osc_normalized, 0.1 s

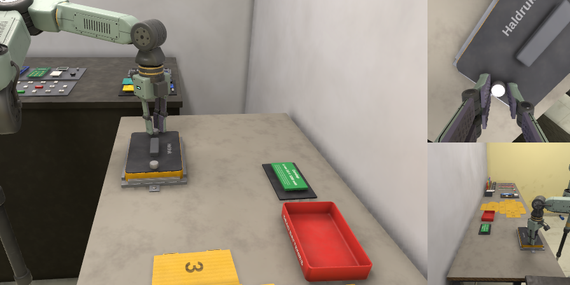R 536 209 62, 0 0 -100, -79 -61 0, 22. Base. Camera 566 -630 459, 14 87 -47, 99 -14 3

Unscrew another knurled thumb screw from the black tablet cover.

[0.000, 0.003, 0.000, 0.006, -0.002, -0.336, 0.45, 0.000, 0.000, 0.000]
